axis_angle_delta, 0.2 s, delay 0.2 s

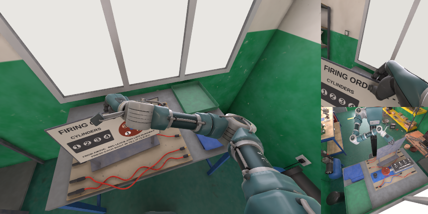R 459 207 423, 13 52 -84, 85 38 37, 1, tips 15 32 123, 22 49 125, 3 47 122, -10 42 59, -21 40 54. Base. Camera 135 -2 814, 67 0 -74, -1 -100 0

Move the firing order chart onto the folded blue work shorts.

position: -1.6 -2.4 3.8; rotation: 0.67 -0.73 0.08 0.7; gripper: 0.0; thumb: 0.2 2.9 -1.1; index: -0.4 -1.6 -0.7; middle: 0.2 -1.0 -0.5; ring: 0.0 0.1 -0.3; little: 0.0 0.1 -0.3
base: 0.0 0.0 0.0
